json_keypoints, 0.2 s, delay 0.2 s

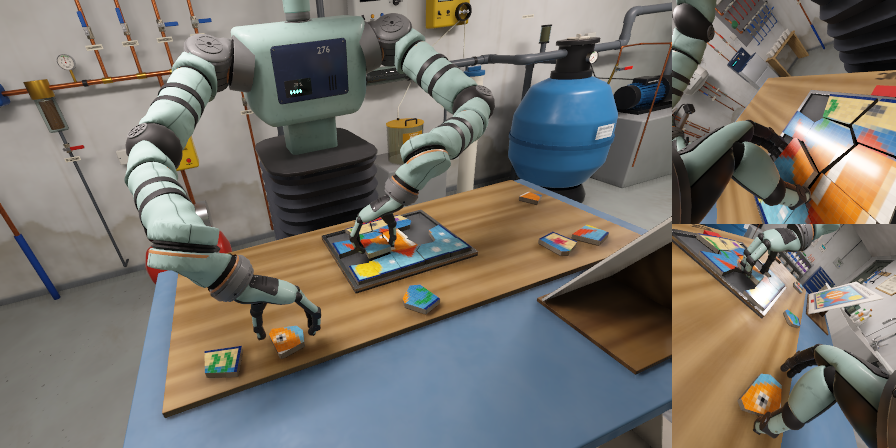R 591 -225 46, 0 0 -100, 22 98 0, 64, tips 12 1 105, 18 78 106, 4 78 105. L 440 -6 49, 0 0 -100, 26 97 0, 49, tips 12 -7 104, 18 -69 105, 3 -67 105. Base. Camera 999 -242 434, -85 24 -48, 33 94 -10
{"right": {"points": [591.0, -225.4, 165.8, 582.1, -266.2, 45.7, 600.3, -184.1, 45.9], "thumb": [12.5, 0.9, 104.6], "index": [17.9, 77.6, 105.8], "middle": [3.6, 77.6, 105.0]}, "left": {"points": [440.7, -6.4, 168.8, 449.2, 27.3, 48.9, 431.7, -39.2, 48.7], "thumb": [12.3, -6.6, 104.5], "index": [18.1, -69.1, 105.3], "middle": [3.0, -67.1, 105.1]}, "base": [0.0, 0.0, 0.000]}

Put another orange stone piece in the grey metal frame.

{"right": {"points": [590.7, -225.5, 148.9, 582.8, -261.7, 28.8, 598.9, -188.8, 29.0], "thumb": [12.5, 5.9, 104.6], "index": [17.9, 74.6, 104.8], "middle": [3.6, 72.6, 105.0]}, "left": {"points": [426.0, -3.5, 169.5, 446.3, 19.4, 50.4, 433.4, -32.9, 50.3], "thumb": [12.6, -12.4, 104.4], "index": [18.1, -66.9, 105.2], "middle": [3.1, -64.9, 104.6]}, "base": [-0.1, -0.1, 0.000]}
